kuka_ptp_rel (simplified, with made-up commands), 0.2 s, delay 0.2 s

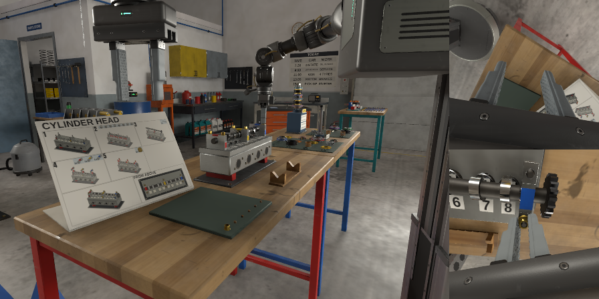R joints 100 77 -121 77 -69 7 -93, 403 -668 188, 0 0 -100, 8 -100 0, 12. L joints 119 40 -118 124 -71 14 -97, 447 280 335, 0 1 -100, 100 5 0, 48. Torso joints 933. Base. Camera 196 679 343, 27 -94 -21, -96 -28 0

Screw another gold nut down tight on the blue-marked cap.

R: PTP_REL {A1 -2.62, A2 0.18, A3 3.39, A4 -0.35, A5 -0.67, A6 -0.65, A7 23.02}
R: GRIP(0.3)
L: PTP_REL {A1 -0.02, A2 -0.06, A3 0.01, A4 -0.05, A5 0.00, A6 0.02, A7 0.01}
